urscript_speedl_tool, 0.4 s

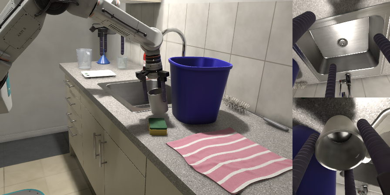R 60 342 1034, 15 99 4, -98 15 -16, 79. L -185 201 1338, 0 100 0, -48 0 88, 116. Camera 1342, 1 32 95, 100 -4 0

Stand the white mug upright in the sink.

speedl(in_tool([-0.193, 0.022, -0.059, 0.00, -0.05, -0.31]), a=5) # right
rq_move(107) # right
speedl(in_tool([0.001, 0.002, -0.001, 0.00, 0.00, 0.00]), a=5) # left
rq_move(0) # left
